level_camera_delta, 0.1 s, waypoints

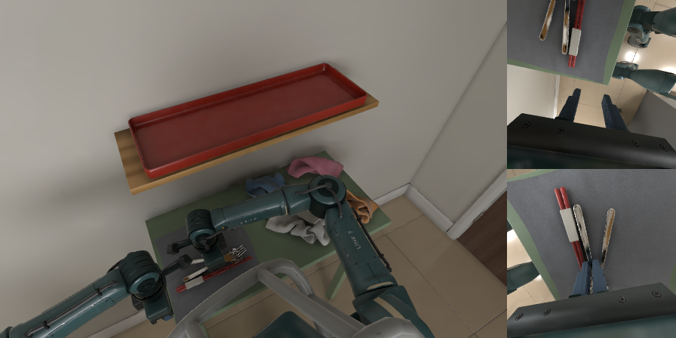R -120 803 364, 5 100 3, -45 0 89, 6. L -224 756 230, 0 100 0, 44 0 -90, 40. Base. Camera 836, -1 75 67, 100 1 0

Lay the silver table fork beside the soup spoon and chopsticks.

R500501500500500500499 B500500500
